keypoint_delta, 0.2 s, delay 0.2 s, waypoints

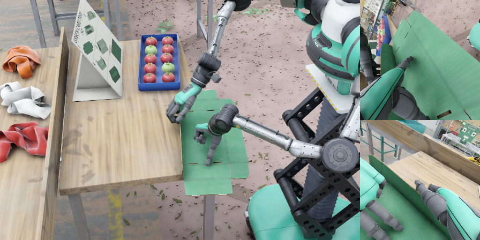R 9 968 1234, 9 96 -25, -94 0 -33, 0, tips 64 96 80, 22 85 105, 5 84 111, -14 78 105, -32 68 91. L 65 1002 1109, -30 94 -18, 13 -15 -98, 96, tips 11 13 122, 37 -149 88, 7 -156 98, -10 -37 59, -21 -37 54. Base. Camera 1003, -1 61 79, 100 2 0

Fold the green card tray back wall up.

R530500500505500501497500497t500500500i501493498m500500500r500500500l500500500 L501517501502492493506503482t504499501i495508511m510515514r500499500l501500500 B500499500
